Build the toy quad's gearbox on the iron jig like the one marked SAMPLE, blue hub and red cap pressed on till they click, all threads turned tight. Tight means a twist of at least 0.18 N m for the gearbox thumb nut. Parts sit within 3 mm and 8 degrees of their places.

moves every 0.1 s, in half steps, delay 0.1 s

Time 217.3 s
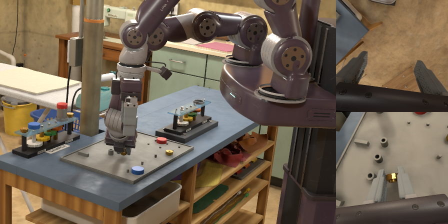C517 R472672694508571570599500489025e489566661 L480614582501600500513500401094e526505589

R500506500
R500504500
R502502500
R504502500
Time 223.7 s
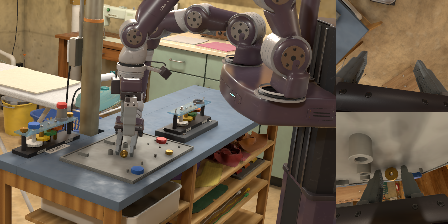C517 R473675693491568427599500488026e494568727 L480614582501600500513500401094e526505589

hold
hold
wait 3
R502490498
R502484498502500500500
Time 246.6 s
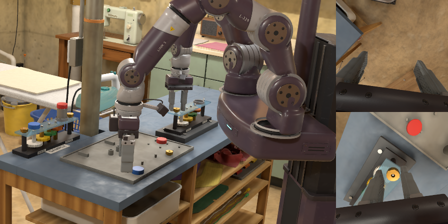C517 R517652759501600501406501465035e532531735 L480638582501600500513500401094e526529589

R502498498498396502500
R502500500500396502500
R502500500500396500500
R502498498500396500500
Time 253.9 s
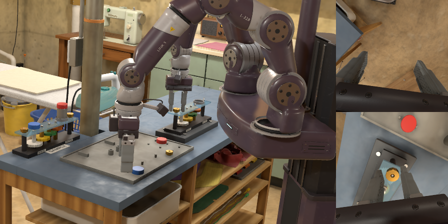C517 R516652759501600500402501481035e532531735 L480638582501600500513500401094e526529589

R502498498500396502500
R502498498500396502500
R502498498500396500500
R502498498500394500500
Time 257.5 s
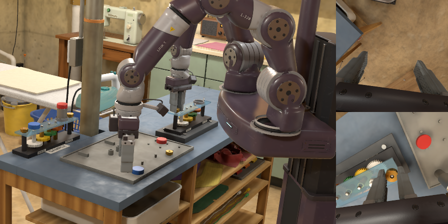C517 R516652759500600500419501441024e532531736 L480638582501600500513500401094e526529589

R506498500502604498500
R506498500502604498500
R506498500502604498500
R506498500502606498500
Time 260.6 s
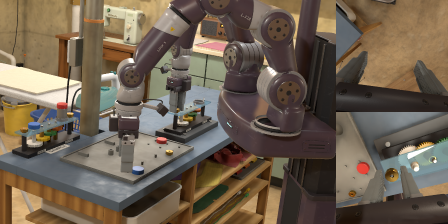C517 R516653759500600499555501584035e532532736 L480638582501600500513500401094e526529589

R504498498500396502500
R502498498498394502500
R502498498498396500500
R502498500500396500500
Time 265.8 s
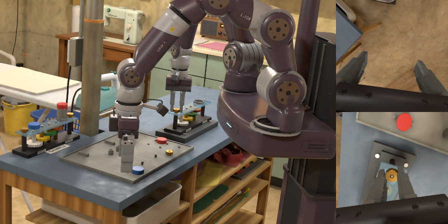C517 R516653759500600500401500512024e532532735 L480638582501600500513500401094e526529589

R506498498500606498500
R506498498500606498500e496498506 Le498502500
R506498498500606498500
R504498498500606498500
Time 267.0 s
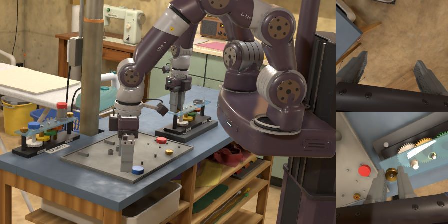C517 R516653759499600499570501571024e532532736 L480638582501600500513500401094e526529589

hold
R504498498500500500511
hold
R504498500500496500500
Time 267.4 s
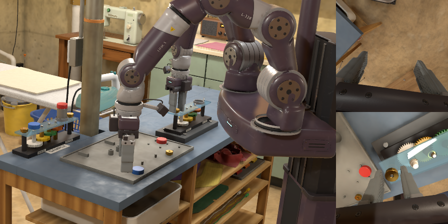C517 R516653759499600499571501570035e532532736 L480638582501600500513500401094e526529589

R502498498500462500500
R500498498500420500500
R502498498500400500500
R504498498500396502500
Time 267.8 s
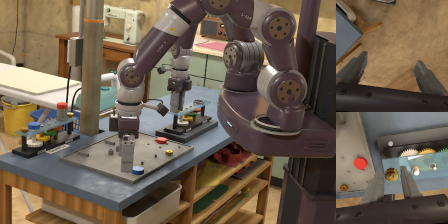C517 R516653759500600499538501593035e532532736 L480638582501600500513500401094e526529589

R502496498500396502500
R502498498500396500500
R502498498498396500500
R502498498498396502500
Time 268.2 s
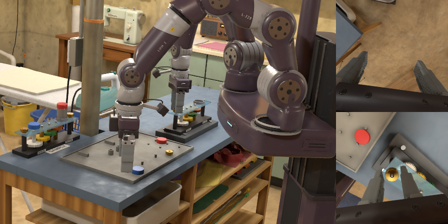C517 R517653759501600499459501591035e532532735 L480638582501600500513500401094e526529589

R502498500500396502500
R504498500500396500500
R504498498500396500500
R502498498500396502500
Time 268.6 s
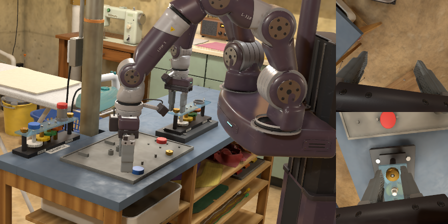C517 R517653759501600500406501533035e532532735 L480638582501600500513500401094e526529589

R502498498498396502500
R502498498498396500500
R502498498500396500500
R502498498500396502500
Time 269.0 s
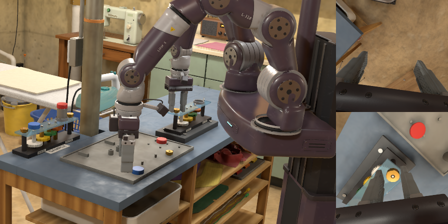C517 R517653759501600500411501455035e532532735 L480638582501600500513500401094e526529589

R502498498500396502500
R502496500500396500500
R502496500500396500500
R502498498500396502500
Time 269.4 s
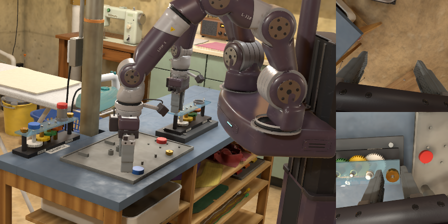C517 R516653759500600501471501404035e532532735 L480638582501600500513500401094e526529589

R502498498500396502500
R502498498500396500500
R502498498500396500500
R502498498500396502500
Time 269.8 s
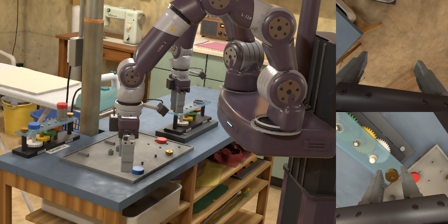C517 R516653759500600501549501413035e532532735 L480638582501600500513500401094e526529589

R502498498500396502500
R502498498500396500500
R502498500500396500500
R502498498500398502500
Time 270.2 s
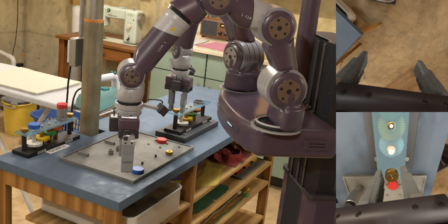C517 R516653759500600500597500475035e532532735 L480638582501600500513500401094e526529589

R502498498500432502500
R504498498500474500500
hold
R502498498
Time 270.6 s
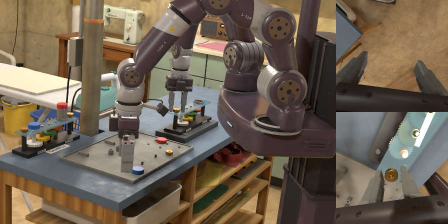C517 R516653759499600500599501516035e533532735 L480638582501600500513500401094e526529589

R502498498500502500465
hold
hold
hold
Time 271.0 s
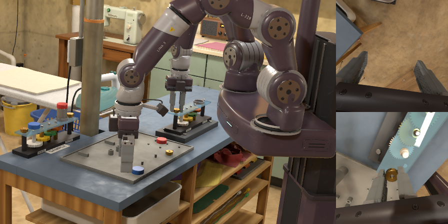C517 R516653759499600500599501515024e532532735 L480638582501600500513500401094e526529589

R504498498500502500500
R504498498500534500500
R504498498500576500500
R504498498500596500500
R504498498500600500500
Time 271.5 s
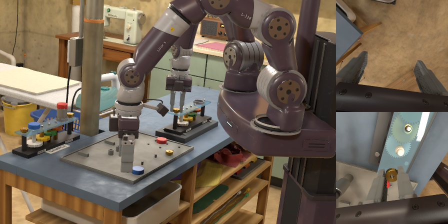C517 R516653759499600500599501487024e533532735 L480638582501600500513500401094e526529589

R504498500502602498500
R504498500502602498500
R504498500500600498500
R504498500500600500500
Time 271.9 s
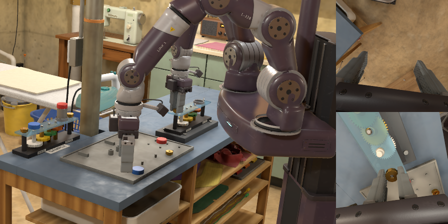C517 R516653759499600501562501422024e532532735 L480638582501600500513500401094e526529589

R504498500500600498500
R504498500500600498500
R504498500500602500500
R504498500502602500500
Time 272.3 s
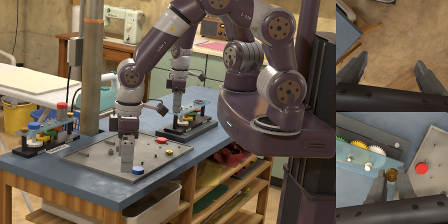C517 R516653759500600501491501400024e532532735 L480638582501600500513500401094e526529589

R504496500502600498500
R504496500500600498500
R504498500500600498500
R506498500502598498500
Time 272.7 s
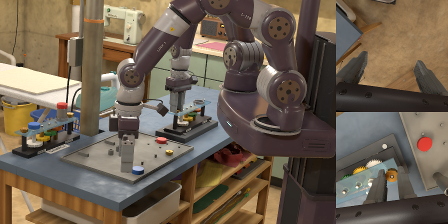C517 R516653759500600500424500436024e532532735 L480638582501600500513500401094e526529589

R506498500502578498500
R506496500502554498500
R506498500500540498500
R506498500500536498500
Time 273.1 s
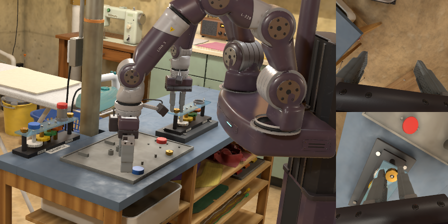C517 R516653759500600500401500489024e532532735 L480638582501600500513500401094e526529589

R506498500502536498500
R506498500502536498500
R506498500500536498500
R506498498500538498500
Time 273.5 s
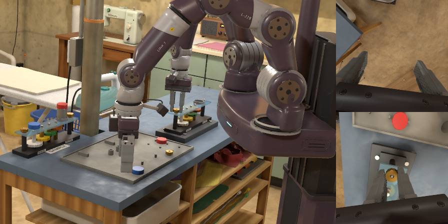C517 R516653759500600500401500517024e532532735 L480638582501600500513500401094e526529589

R506498498500538498500
R506498498500536498500
R506498498500536498500
R506498498500536498500
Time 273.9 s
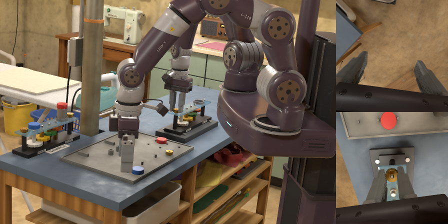C517 R516653759500600500410500543024e532532735 L480638582501600500513500401094e526529589

R506498498500530498500
R506498498500520498500
R506498498500514498500
R506498498500514498500
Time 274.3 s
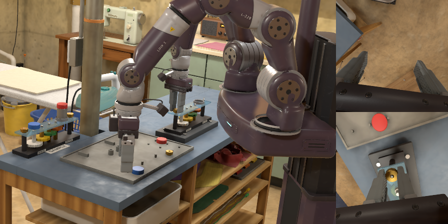C517 R516653759500600500421500561024e533532735 L480638582501600500513500401094e526529589

R502498498500500500500
hold
R502498498500496500500
hold
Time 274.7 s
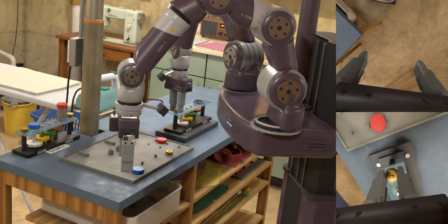C517 R516653759500600500422500563024e532532735 L480638582501600500513500401094e526529589

hold
R502498498500498500511
hold
R502496498
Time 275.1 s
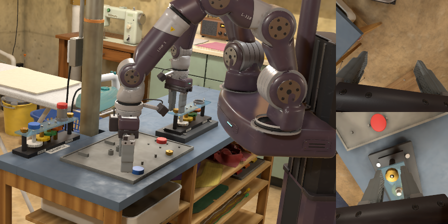C517 R516653759500600500422500562035e532532735 L480638582501600500513500401094e526529589

R502480498
R502458496
R500462470500494500500
R496478436500484500500
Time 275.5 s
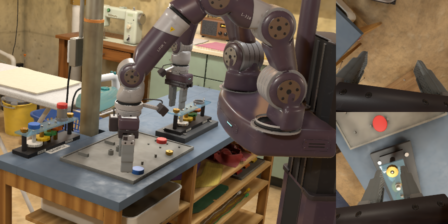C517 R516647758500600500421500561035e534529733 L480638582501600500513500401094e526529589

R494502413500476500500
R492524405500474500500
R490534401500470500500
R490536401498466502500
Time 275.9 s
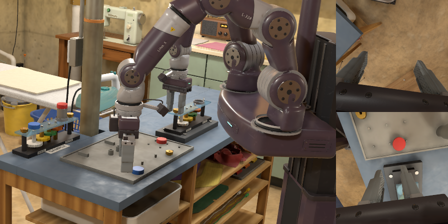C517 R514650739501600501411500546035e531526724 L480638582501600500513500401094e526529589

R492534405498464502500
R494532411498464500500e465524456 Le500498500
R495530416498466500500e461524455
R495526424500466500500e449522459 Le498498500
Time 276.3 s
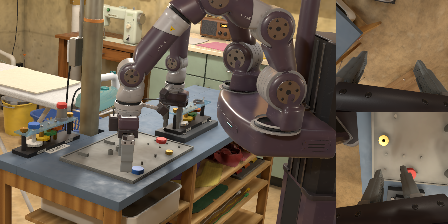C517 R511658719500600500402500521035e522531715 L480638582501600500513500401094e526529589

R496522440500470500500e458518461
R497516458500478502500e478516467
R500506476498488502500e491508481
Re496502496
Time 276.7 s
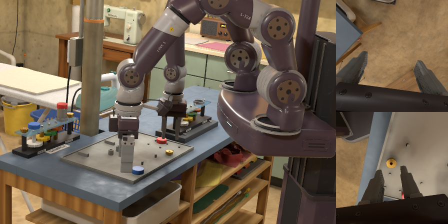C517 R510662707500600501400500501035e513535706 L480638582501600500513500401094e526529589

R502500500
hold
hold
R502518498
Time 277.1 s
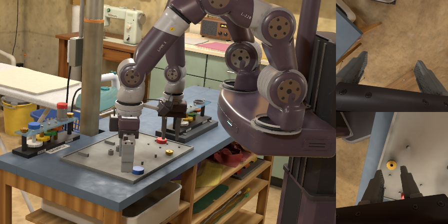C517 R510662707500600500400500500035e512535706 L480638582501600500513500401094e526529589

R504536498
R504544500
R504544500
R502534500
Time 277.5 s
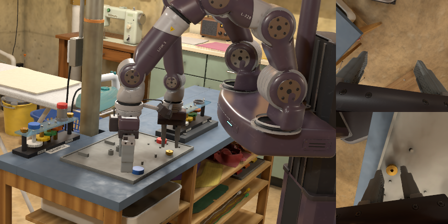C517 R510671706500600500400500500035e508542707 L480638582501600500513500401094e526529589

R502520500
R502508500
hold
hold
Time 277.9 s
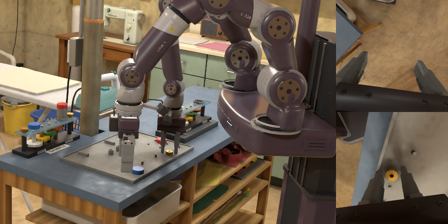C517 R511675707500600500400500500035e506548708 L480638582501600500513500401094e526529589

R502498500500500500465
hold
hold
hold
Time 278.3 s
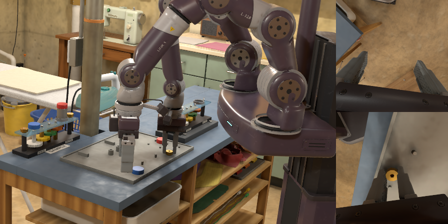C517 R511675707500600500400500500024e506548708 L480638582501600500513500401094e526529589

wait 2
R500476498
R502448500502500502500
R505426508502504500500
R509416521500512500500
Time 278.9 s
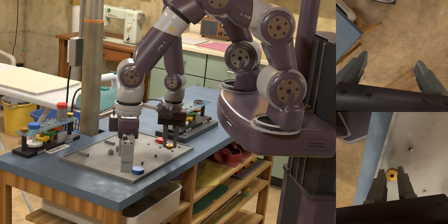C517 R511667707499600500400499501024e508542707 L480638582501600500513500401094e526529589

R515428539500522500500
R522448560500532498500
R527464578500532498500
R530476586500526500500
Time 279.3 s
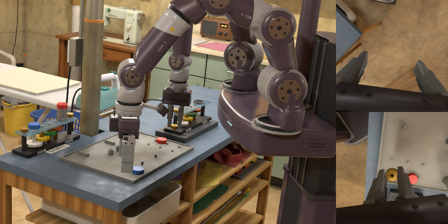C517 R514653718500600500402500519024e522528711 L480638582501600500513500401094e526529589

R530482586500510500500
R531484584500494500500
R532484586502482500500
R536484593502472498500
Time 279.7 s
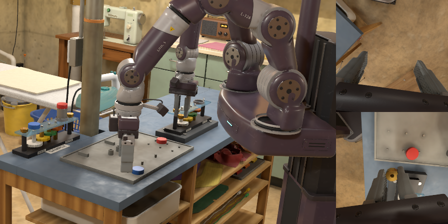C517 R520649737499600499402499522024e531525723 L480638582501600500513500401094e526529589

R538484599502468498500
R538482597502466500500
R534484590502464500500
R532484586502462498500
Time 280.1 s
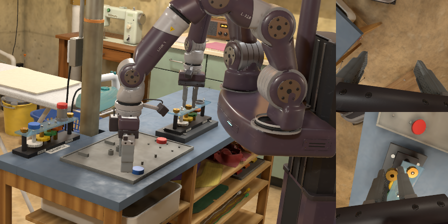C517 R528646758499600500400499497024e540525732 L480638582501600500513500401094e526529588

R531484582502462498500
R529486578502462500500
R527486576502464500500
R527486572502464500500
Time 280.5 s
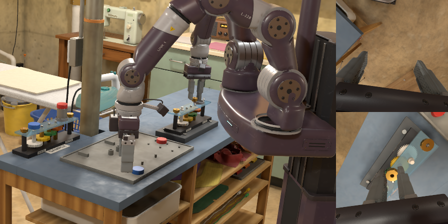C517 R534643776499600500405499469024e546527739 L480638582501600500513500401094e526529589

R528486570500462500500
R526486568500462500500
R526488566502464500500
R526488566502464500500
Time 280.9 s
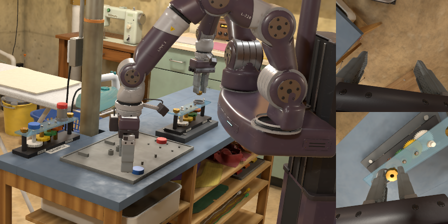C517 R540640791499600499418499443024e550531745 L480638582501600500513500401094e526529589

R524488564502464500500
R524490564502464500500
R519500551502468500500
R512518531502474500500
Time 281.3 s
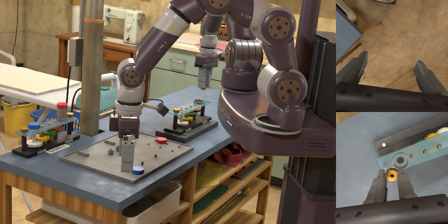C517 R545638806499600499437499423024e553537752 L480638582501600500513500401094e526529588

R507522512502484500500
R504510502502494500500
hold
hold
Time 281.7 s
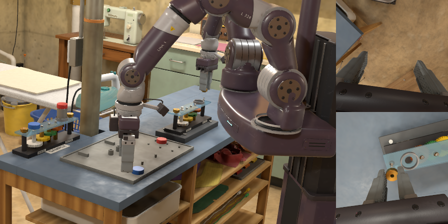C517 R546642809499600500445500417024e554541755 L480638582501600500513500401094e526529588

hold
hold
R502500498
R502504496
R502506496
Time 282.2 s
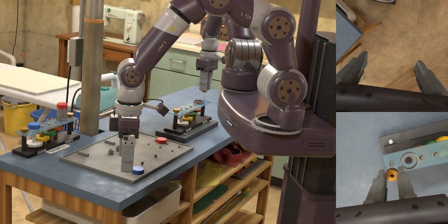C517 R546642809499600500445500417024e554541755 L480638582501600500513500401094e526529588

R502508498
R502508498
R502508498
R500508498
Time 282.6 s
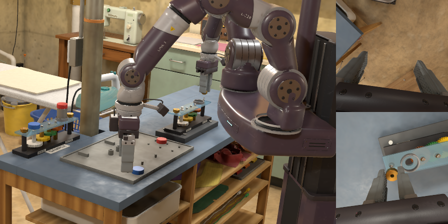C517 R546645809499600500445500417024e553542756 L480638582501600500513500401094e526529588

R500506498
R502506498
R502508498
R502508498
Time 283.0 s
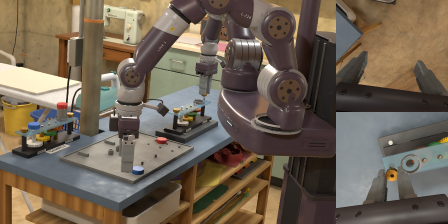C517 R546647809499600500445500417024e553544756 L480638582501600500513500401094e526529588

R502508498
R502508498
R500508496
R500510498
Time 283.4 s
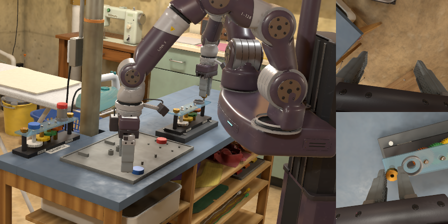C517 R546649809500600500445500417024e553545757 L480638582501600500513500401094e526529588

R500510498
R500508498
R500504498
hold
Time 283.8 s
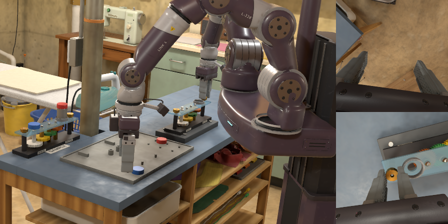C517 R546651808500600500445500417024e553546758 L480638582501600500513500401094e526529588

hold
R498502498500542500500
R498502498500582498500
R500502498500596498500
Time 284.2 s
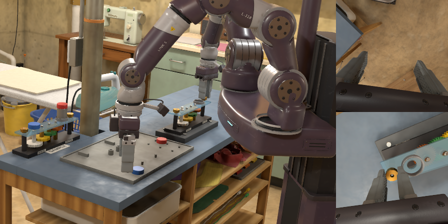C517 R546651808500600500428500431024e553546758 L480638582501600500513500401094e526529589

R500502500500598500500
R500502500500598500500
R500502500500598498500
R500502500500598498500
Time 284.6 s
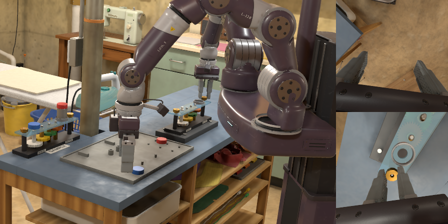C517 R546651808500600500400500498024e553547758 L480638582501600500513500401094e526529589

R500502500502598500500
R500502500502598500500
R502502500500598498500
R502500500500598498500
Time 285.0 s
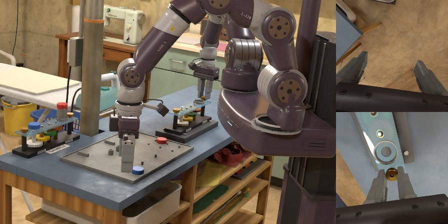C517 R546651808500600500425500567024e553547758 L480638582501600500513500401094e526529589

R502500498500598498500
R502500498500598500500
R502500498502598500500
R502500498500598498500
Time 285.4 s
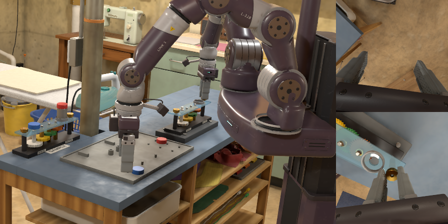C517 R546651809500600500491500600024e553547758 L480638582501600500513500401094e526529589

R502500498500598498500
R502500496500598498500
R502500496500598500500
R502500496500598498500
